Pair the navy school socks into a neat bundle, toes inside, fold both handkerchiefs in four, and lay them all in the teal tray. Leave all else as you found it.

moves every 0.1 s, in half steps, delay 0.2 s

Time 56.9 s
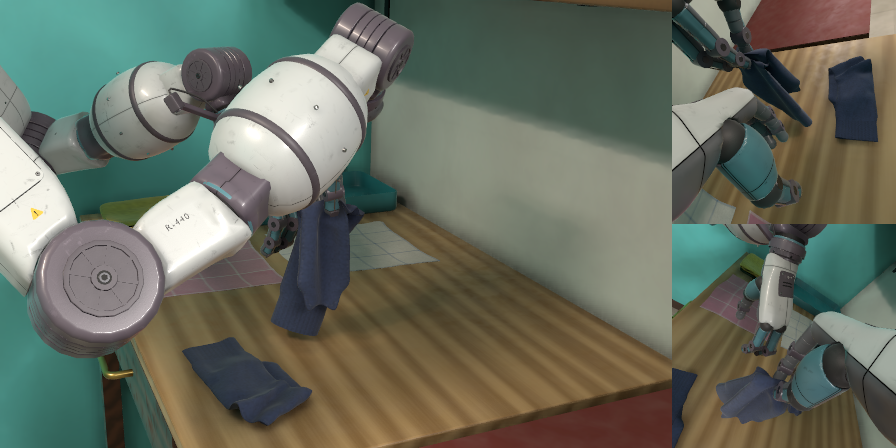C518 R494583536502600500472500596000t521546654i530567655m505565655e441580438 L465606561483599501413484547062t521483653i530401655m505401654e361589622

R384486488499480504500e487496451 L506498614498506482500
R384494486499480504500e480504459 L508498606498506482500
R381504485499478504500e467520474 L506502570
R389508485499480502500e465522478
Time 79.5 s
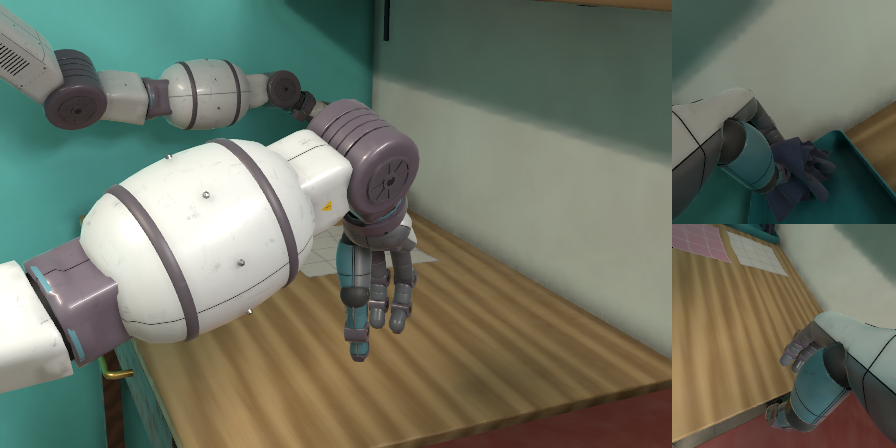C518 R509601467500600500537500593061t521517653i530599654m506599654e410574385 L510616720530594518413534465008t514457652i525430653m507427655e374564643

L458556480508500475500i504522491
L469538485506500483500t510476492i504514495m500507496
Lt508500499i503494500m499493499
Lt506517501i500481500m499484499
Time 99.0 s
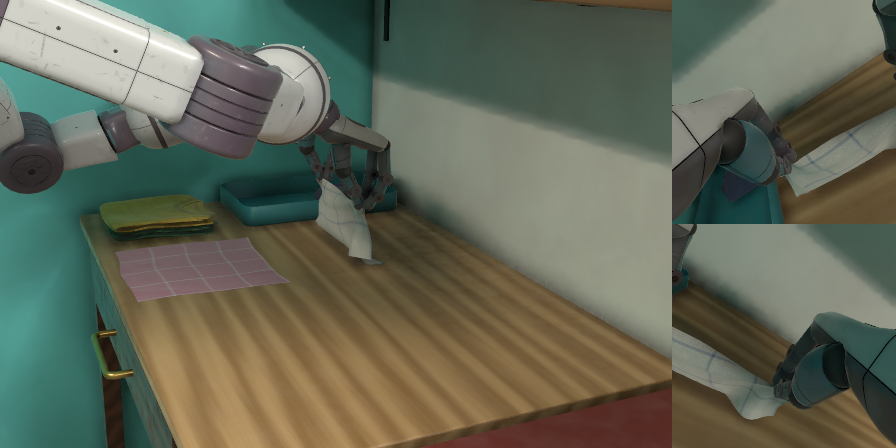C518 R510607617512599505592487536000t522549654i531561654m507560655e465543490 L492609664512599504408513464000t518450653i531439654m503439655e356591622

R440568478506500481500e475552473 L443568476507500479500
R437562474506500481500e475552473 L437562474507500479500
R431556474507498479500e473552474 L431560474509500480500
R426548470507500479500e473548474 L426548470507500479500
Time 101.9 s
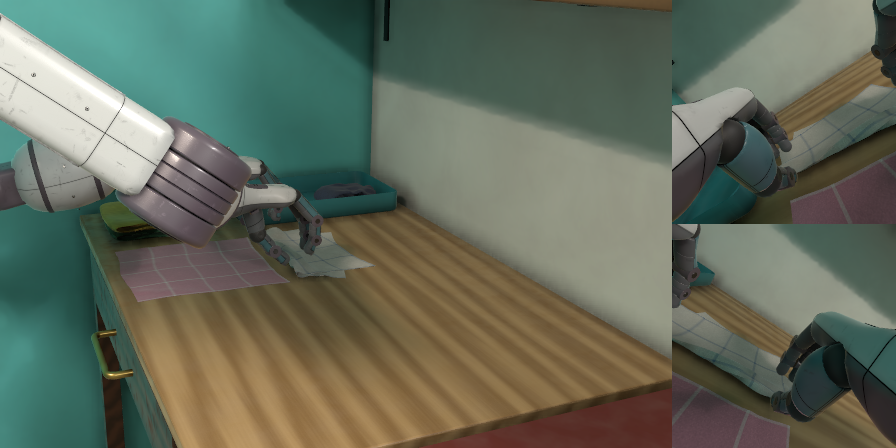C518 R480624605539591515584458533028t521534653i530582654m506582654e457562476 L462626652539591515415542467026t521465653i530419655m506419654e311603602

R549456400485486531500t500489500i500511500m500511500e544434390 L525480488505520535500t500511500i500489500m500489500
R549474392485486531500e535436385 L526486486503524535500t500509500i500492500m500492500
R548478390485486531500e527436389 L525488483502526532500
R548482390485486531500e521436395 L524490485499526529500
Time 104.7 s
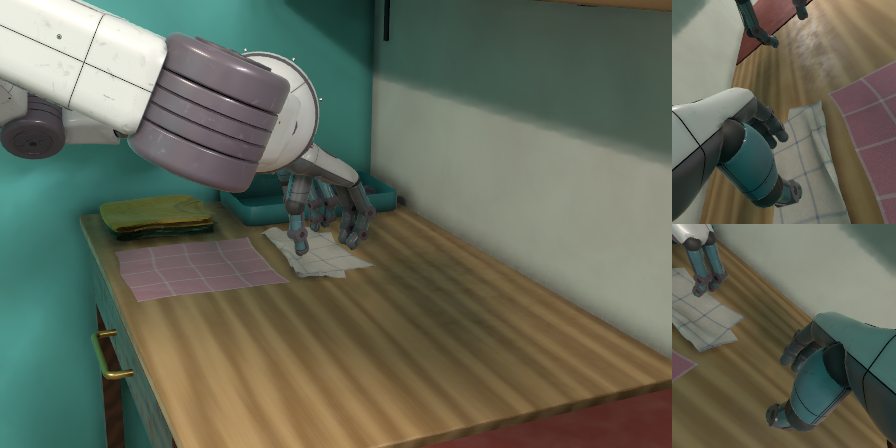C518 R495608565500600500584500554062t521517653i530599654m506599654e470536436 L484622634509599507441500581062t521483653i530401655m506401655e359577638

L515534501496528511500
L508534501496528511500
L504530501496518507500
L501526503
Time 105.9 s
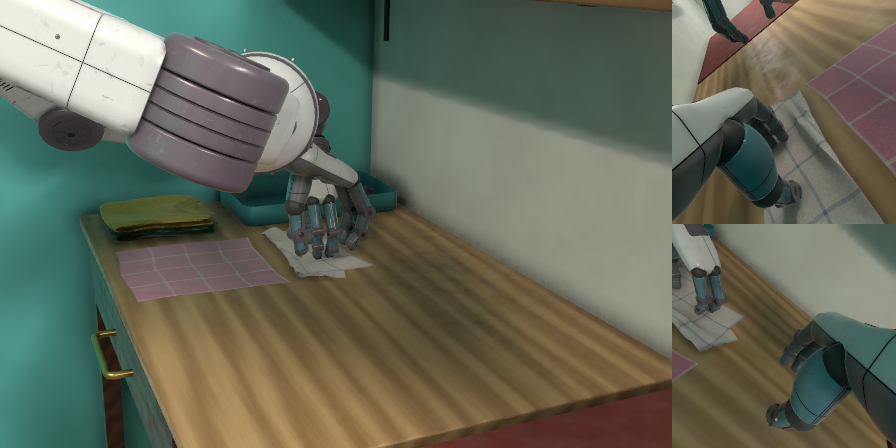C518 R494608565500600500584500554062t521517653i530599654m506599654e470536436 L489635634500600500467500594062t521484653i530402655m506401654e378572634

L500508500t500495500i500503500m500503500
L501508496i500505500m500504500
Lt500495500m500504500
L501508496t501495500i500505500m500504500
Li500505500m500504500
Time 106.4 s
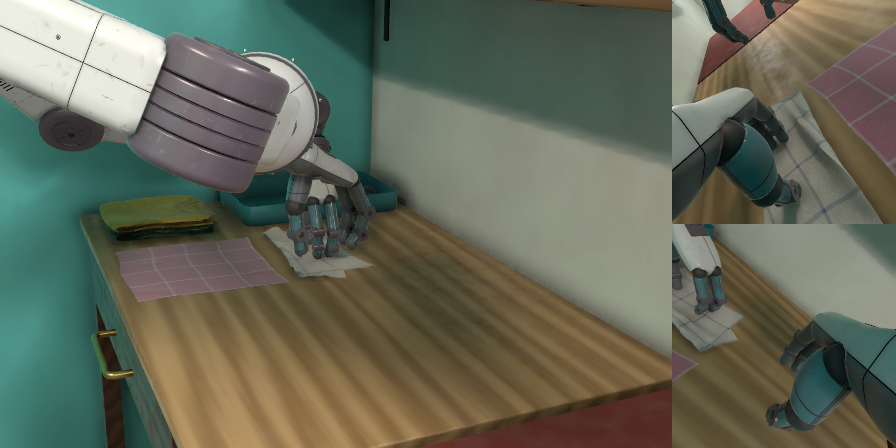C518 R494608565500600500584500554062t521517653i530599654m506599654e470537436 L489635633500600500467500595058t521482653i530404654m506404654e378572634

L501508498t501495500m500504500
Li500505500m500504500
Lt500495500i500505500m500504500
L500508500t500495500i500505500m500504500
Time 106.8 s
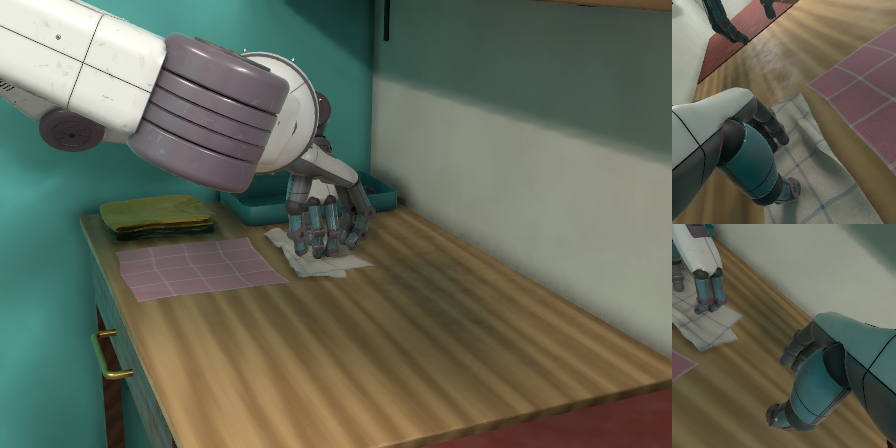C518 R494608565500600500584500554062t521517653i530599654m506599654e470537436 L489635633500600500467500595050t521479653i530408655m506409654e378572633

L499506497t500495500i500505500m500504500
Lt500495500i500505500m500504501
Lt500494500i500505500m500504501
L500506500t500494500i500505500m500505500
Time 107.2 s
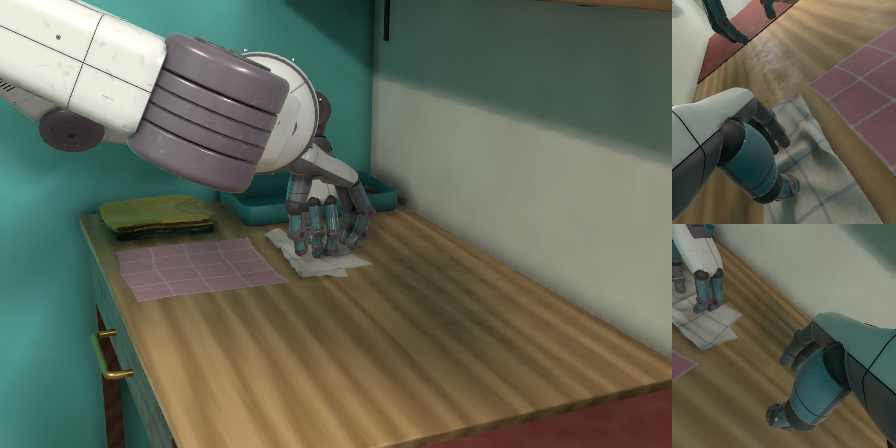C518 R494608565500600500584500554062t521517653i530599654m506599654e470537436 L489635632500600500467500595042t521475654i529413655m506414654e378572633

Lt500494500i500505500m500506500
L501506498t501494500i500505500m500506500
L501506498t501493500i500506500m500505500
Lt500493500i500506500m500506500
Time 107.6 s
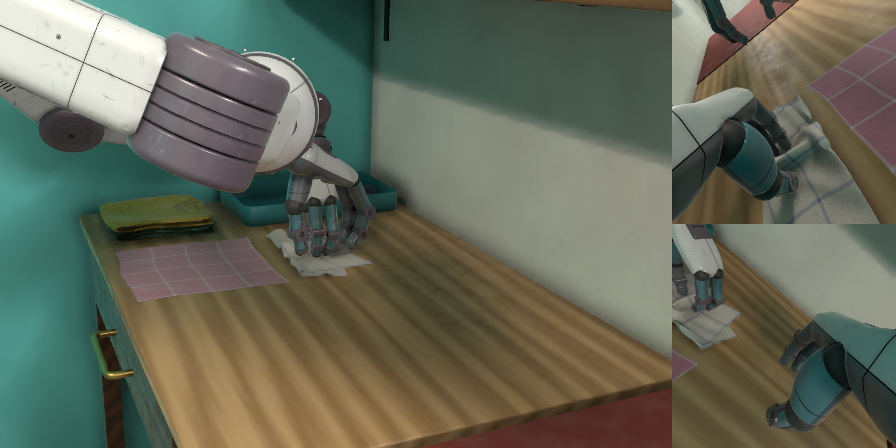C518 R494608565500600500584500554062t521517653i530599654m506599654e470536436 L489635632500600500467500595032t521471654i529418655m506420655e378573633

L501506498t500493500i500506500m500506500
Lt500493500i500506500m500506500
L499506496t500492500i500506500m500506500
Lt500492499i500506499m500506499
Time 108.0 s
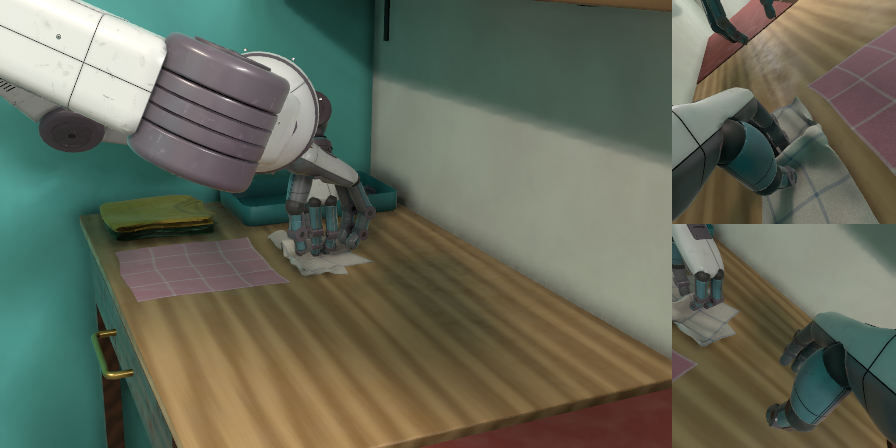C518 R494608565500600500584500554062t521517653i530599654m506599654e470536436 L489635632500600501467499594016t521464654i529426655m506428655e378573633

Lt501492499i500507500m500506500
L501506498t501492499m500505500
Li500506500m500505500
L501506498t501497499i500503499m500501499
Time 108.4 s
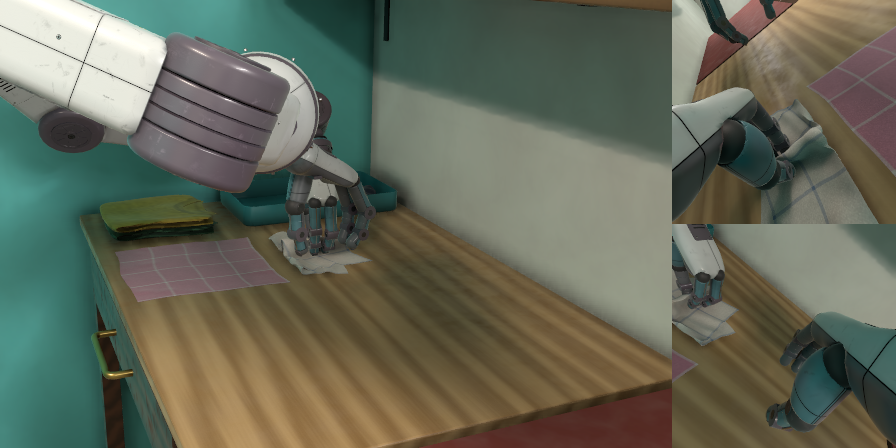C518 R494608565500600500584500554062t521517653i530599654m506599654e470536436 L489635631500600501467499595002t521456654i529433655m506435655e378573633

Lt502483495i500512496m500506497
Lt504469488i499521491m501511494
Lt505459482i498527487m501514493
hold
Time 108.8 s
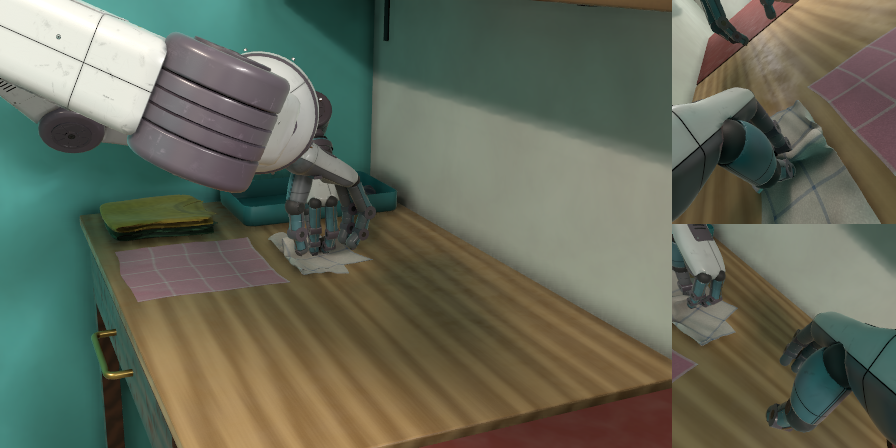C518 R494608565500600500584500554062t521517653i530599654m506599654e470536436 L490635631500600501467499595000t521456654i530436655m506436655e378573633

hold
Lm502514492
L498502499
L498496499
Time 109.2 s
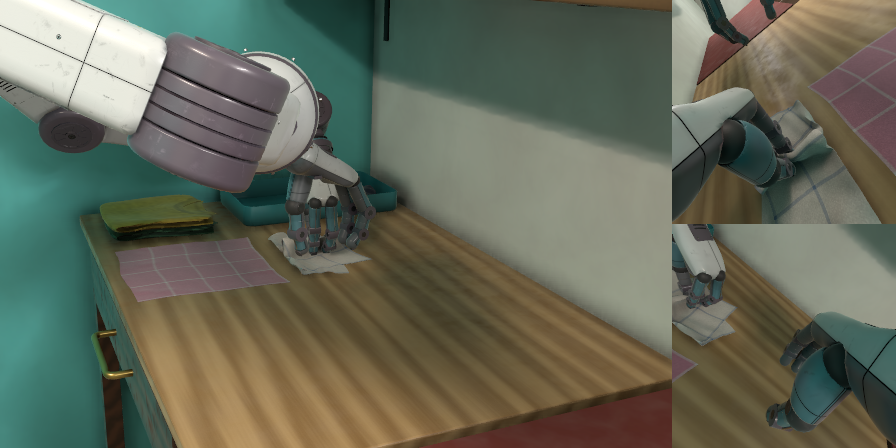C518 R494608565500600500584500554062t521517653i530599654m506599654e470536436 L490635631500600500467500595000t521455654i531436655m505437655e378573633

L500482500
L500464500
L500442500
L497424501
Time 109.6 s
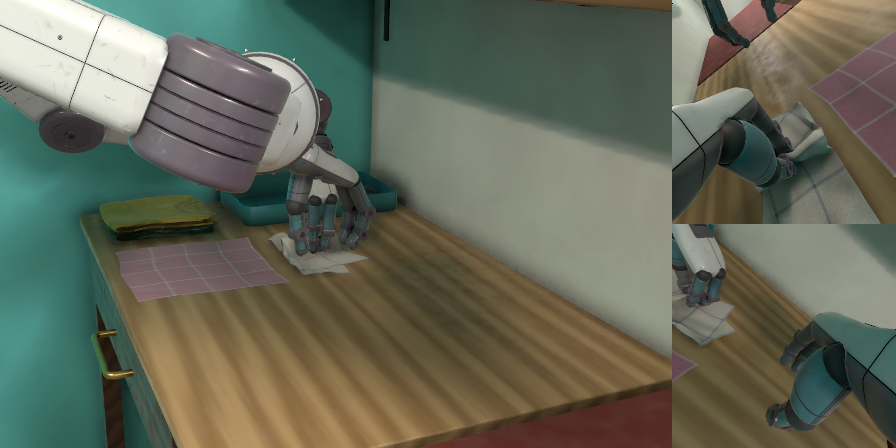C518 R495608565500600500584500554062t521517653i530599654m506599654e470537436 L490633631500600500467500595000t522455654i531436655m510437655e378573633

L498412499501494498500
L498418499502480494500
L496430499503468491500
L496436499506462489500
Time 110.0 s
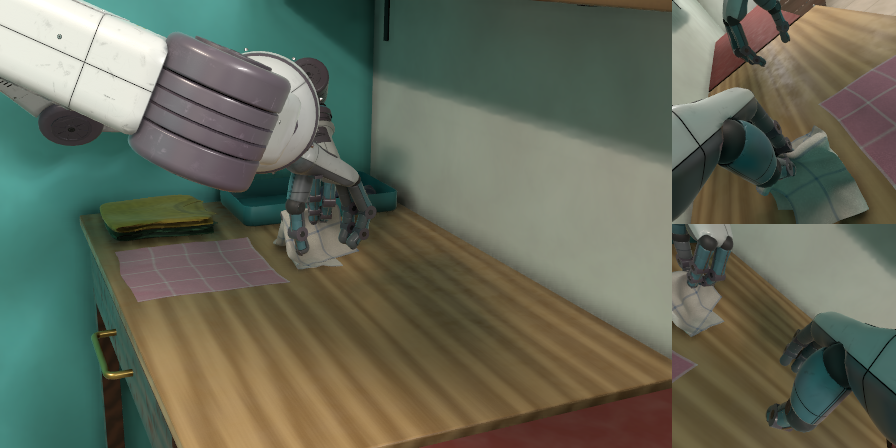C518 R495608565500600500584500554062t521517653i530599654m506599654e470536436 L490617631501600501465499594000t522455654i531436655m510437655e376570637

L497436497506462489500
L497434497506462487500
L499446497504468489500
L498468499503482492500
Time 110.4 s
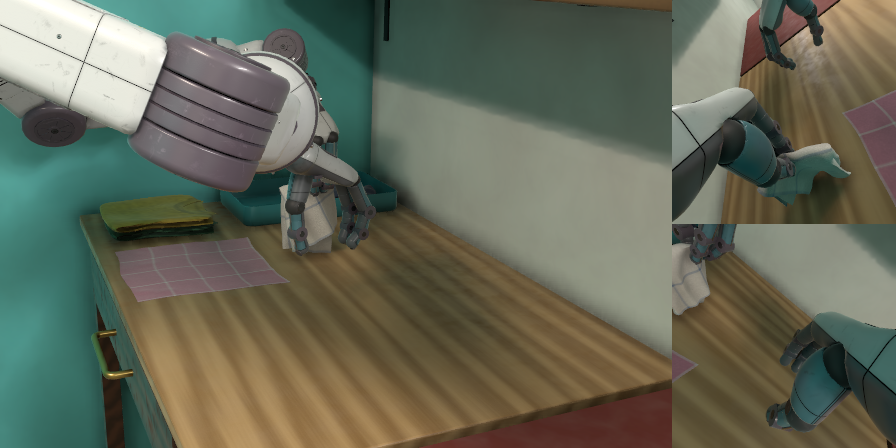C518 R495608565500600500584500554062t521517653i530599654m506599654e470536436 L489605631506600506445499583000t522455654i531436655m510437655e367572640

hold
hold
hold
hold
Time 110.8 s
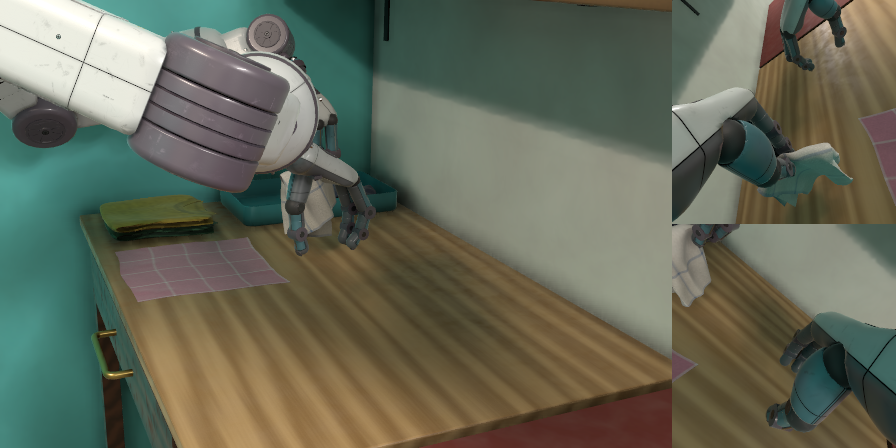C518 R495608565500600500584500554062t521517653i530599654m506599654e470536436 L489598631511599509433500574000t522455654i531436655m510437655e362573642

hold
hold
hold
hold
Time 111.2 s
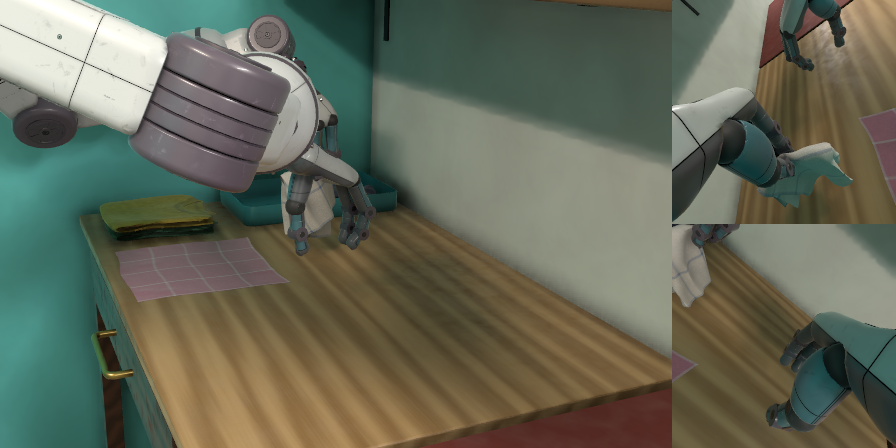C518 R495608565500600500584500554062t521517653i530599654m506599654e470536436 L489598631511599509433500574000t522455654i531436655m510437655e362573642

hold
hold
hold
hold
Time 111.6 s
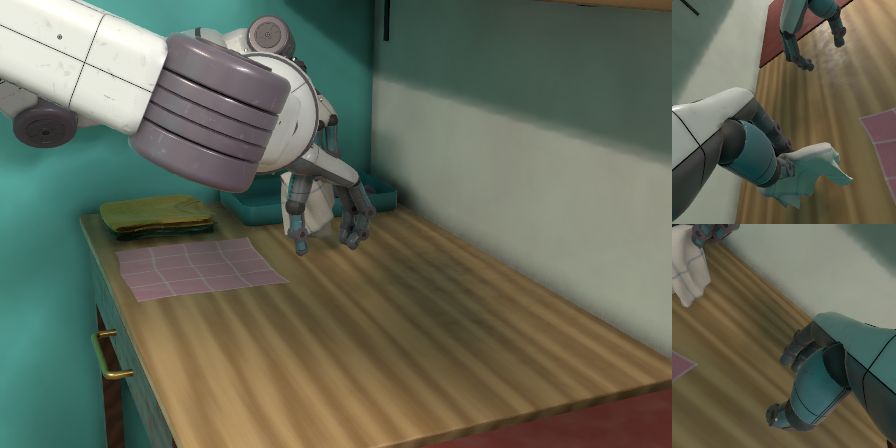C518 R495608565500600500584500554062t521517653i530599654m506599654e470536436 L489598631511599509433500574000t522455654i531436655m510437655e362573642

hold
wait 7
L501500504501498498500
L503494528501488492500
L506488557501476484500
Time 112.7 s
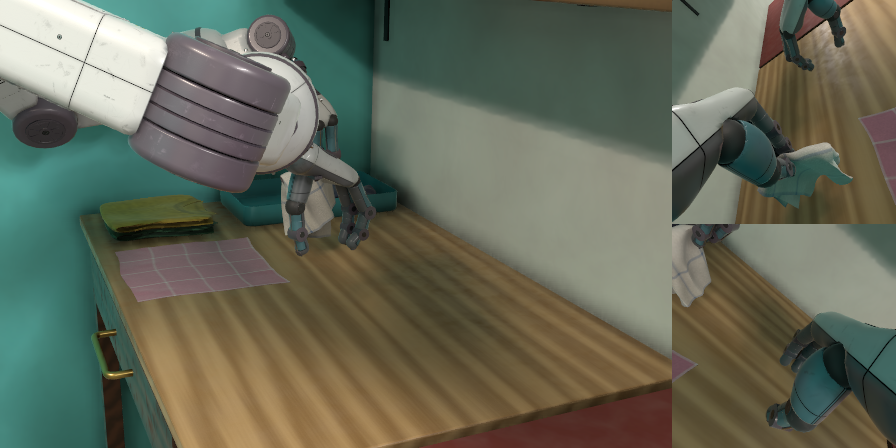C518 R495608565500600500584500554062t521517653i530599654m506599654e470536436 L489598631511599509433500574000t522455654i531436655m510437655e362573642

L506484576501470477500
L505484580500470475500
L503484579500470475500
L503484577500468477500
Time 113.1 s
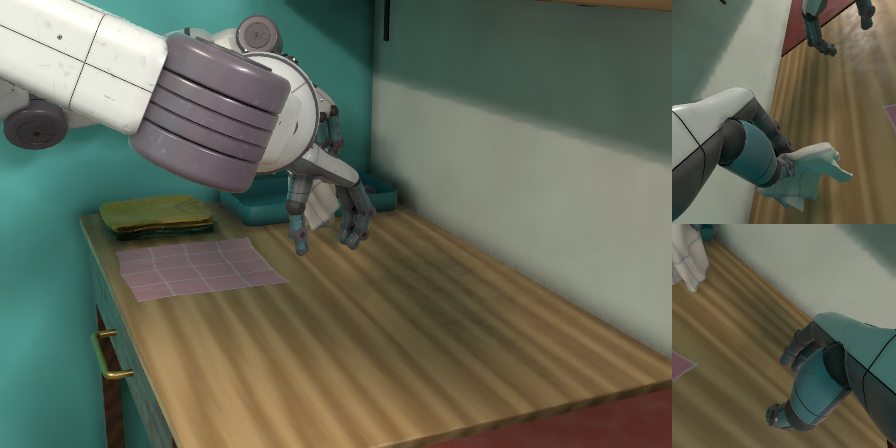C518 R495608565500600500584500554062t521517653i530599654m506599654e470536436 L491596642520597512423508563000t522455654i531436655m510437655e357574643

L503486577498468476500
L503488579495466477500
L502492581494466479500
L502490581493466483500
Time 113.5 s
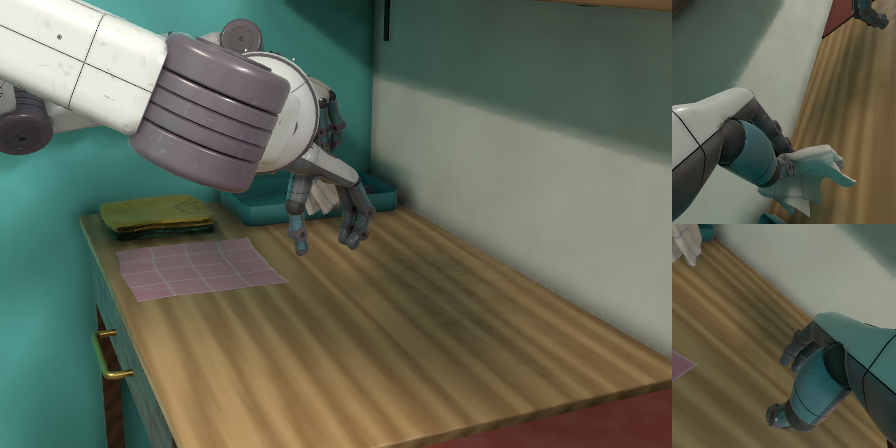C518 R495608565500600500584500554062t521517653i530599654m506599654e470536436 L492593658532593516413522545000t522455654i531436655m510437655e349576642

L500494580490466486500e498518482
L500494580489464490500
L500500582487464494500
L500500582487462495500
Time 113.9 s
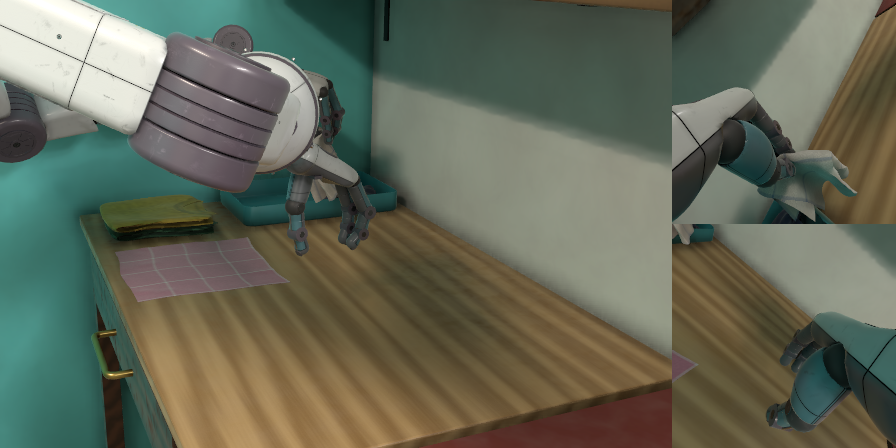C518 R495608565500600500584500554062t521517653i530599654m506599654e470536436 L493591674537591518408533522000t521455654i531436655m510436655e346579640

L496504581485462501500
L494508580486464504500
L493508582485464506500
L490516579486464510500
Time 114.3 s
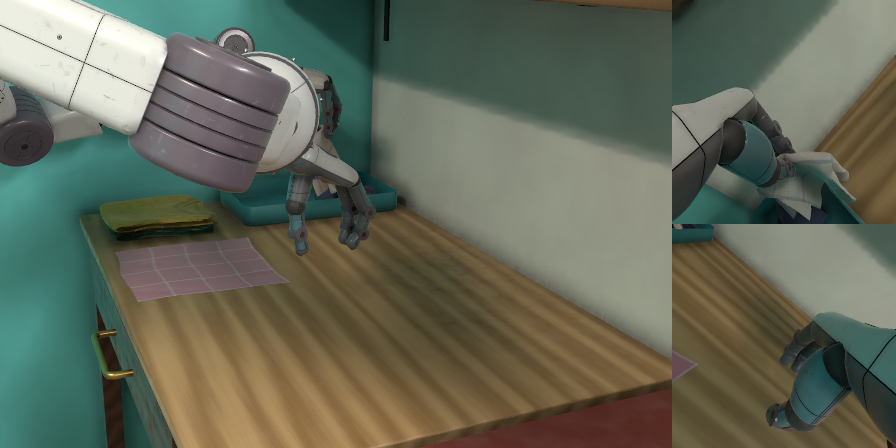C518 R495608565500600500584500554062t521517653i530599654m506599654e470536436 L492592690534593517406535495000t521455654i531436655m510436655e349580638

L488518578485464512500
L486526571488468511500
L485548544494478504500
L481570513500490500500
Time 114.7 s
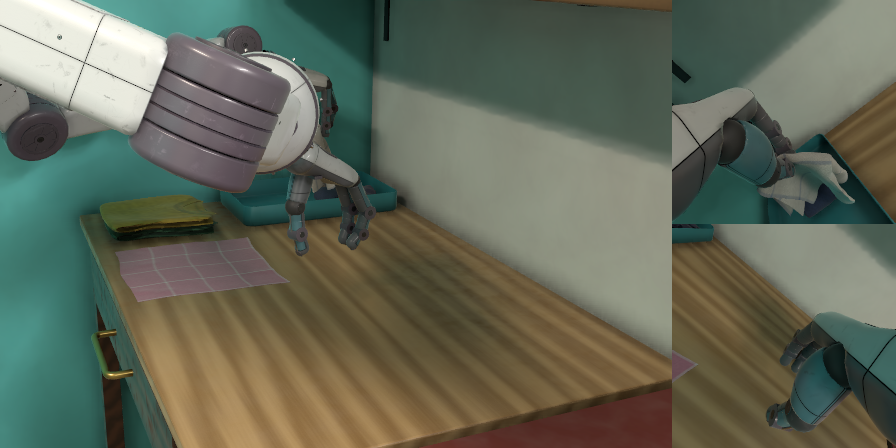C518 R495608565500600500584500554062t521517653i530599654m506599654e470536436 L489595706524596514409527470000t521455654i531436655m510436655e356578639

L473582491503498497500
L468576487504500493500e458540467
L462572483504500493500
L456572481502500494500
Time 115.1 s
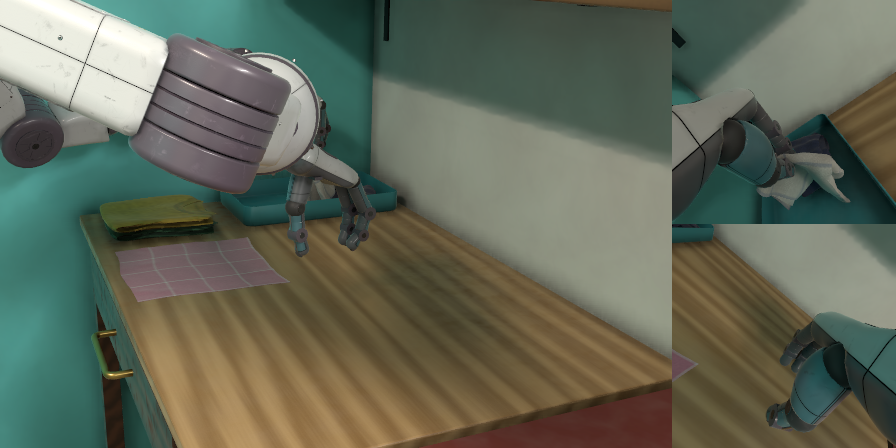C518 R495608565500600500584500554062t521517653i530599654m506599654e470537436 L485608708523596515411527464000t521455654i531437655m510436655e354581636

L450566481504500495500
L444560477503500492500
L438554472503500492500
L433546473502500494500
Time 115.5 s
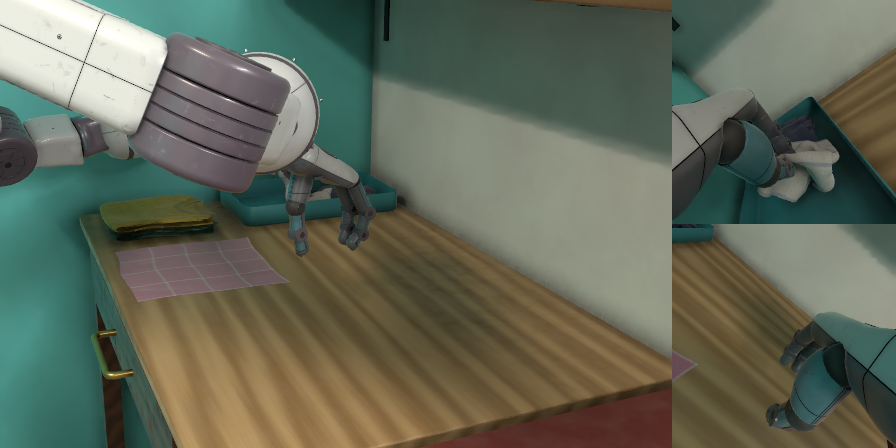C518 R495608565500600500584500554062t521517653i530599654m506599654e470536436 L476621705528595517412532465000t521455654i531437655m510436655e344588630

L429534472502500494500
L432528471502500494500
L452516479t504471488i498516492m497508495
L480508491t502492496i499498498m497496498
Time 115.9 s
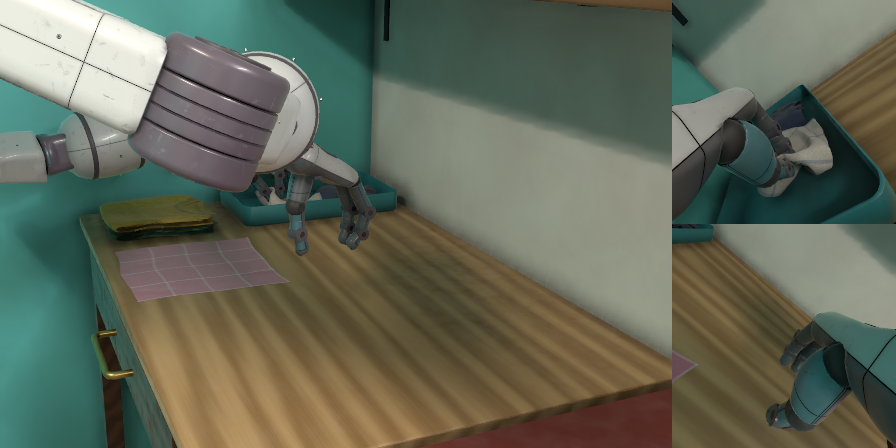C518 R495608565500600500584500554062t521517653i530599654m506599654e470536436 L463630699532593518414537465000t521455654i531437655m510436655e328594624

L497500501t501508499i498487500m498486500
L498504499t501511500i498481501m498485500
Lt500513501i499485500m498488500
L496498499t500505501i500495500m499496500
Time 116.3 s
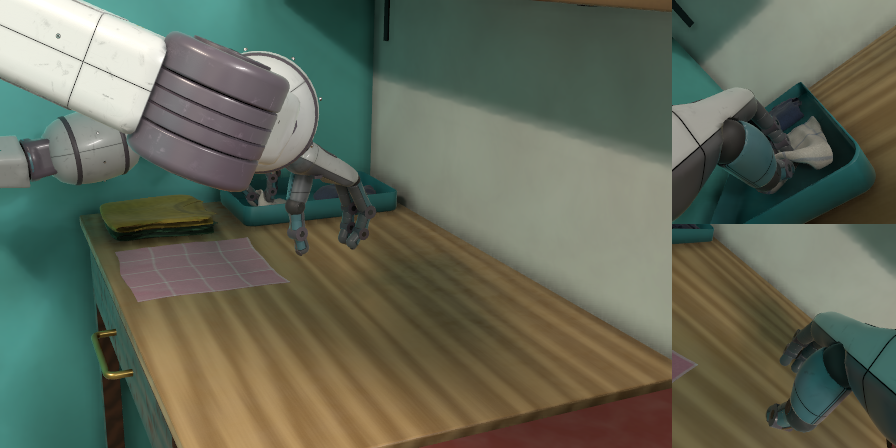C518 R495608565500600500584500554062t521517653i530599654m506599654e470536436 L458631697533593519414538465009t522457652i530428654m507426655e321595621

L496498499t500501500
L496500499m500501500
hold
L498500499
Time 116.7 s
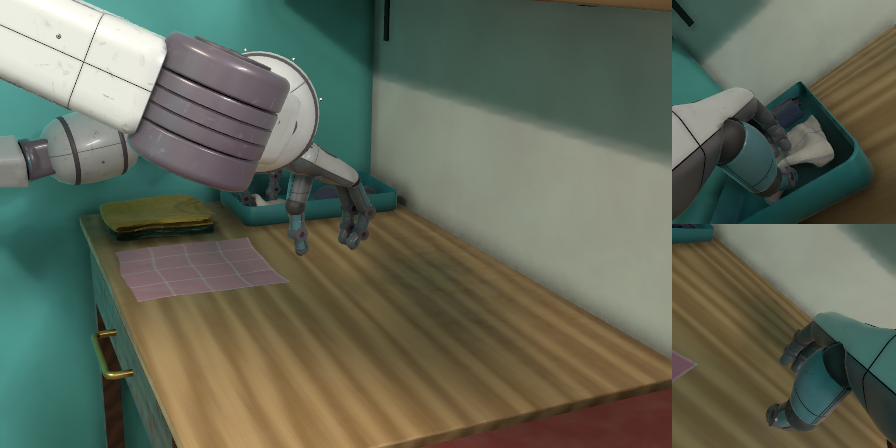C518 R495608565500600500584500554062t521517653i530599654m506599654e470536436 L457631697533593519414537465025t521465653i530419655m506419655e320595621

hold
hold
hold
R475502512500502500500 L498460489499492504500t500502500i500498500m500498500e512514479
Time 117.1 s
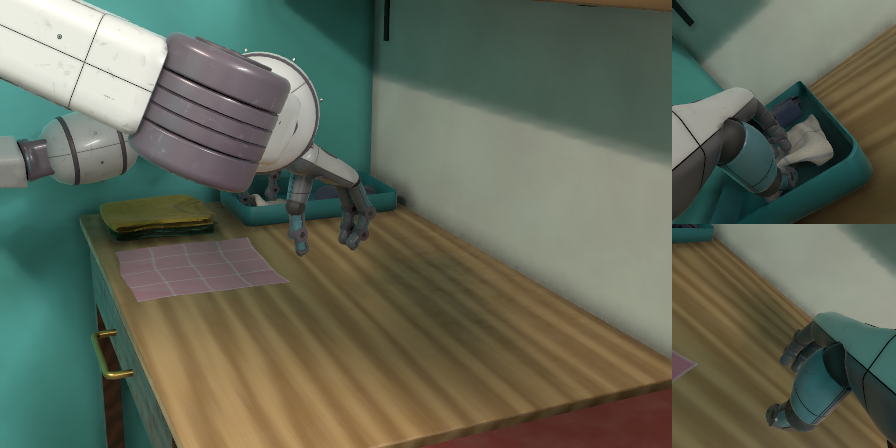C518 R495608565500600500584500554062t521517653i530599654m506599654e470536436 L457631697533593519414537465025t521464653i530419655m506420655e320595621

R450502523500504500500 L493422477496482507500t500505500i500495500m500495500e523524463
R432502532500506500500 L489400458493476508500t500508500i500492500m500491500e529530451
R433502530500508500500 L484414442492476510500t500510500i500490500m500490500
R432504532498506499500 L480434421492478512500t500511500i500489500m500489500
